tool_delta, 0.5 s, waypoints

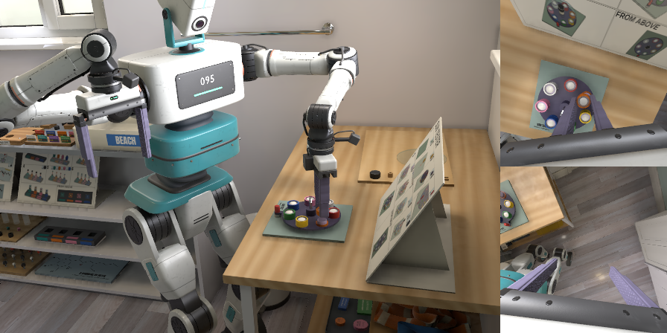R -324 444 1108, 0 100 0, -72 0 -69, 128. L 144 681 1266, 0 100 0, 13 0 -99, 32. Base. Camera 748, -3 40 92, 100 7 0

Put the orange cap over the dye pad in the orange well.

R500500500 L497507504500500501491 B500500500
